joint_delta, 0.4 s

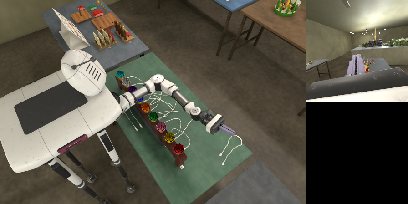R joints -7 89 80 102 11 -16 73, 651 -557 1277, 19 -96 23, -98 -17 12, 2. Torso joints 680. Base. Camera 63 -723 2248, 32 47 -82, 81 -58 -2

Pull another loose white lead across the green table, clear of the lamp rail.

R500500500500500500500498
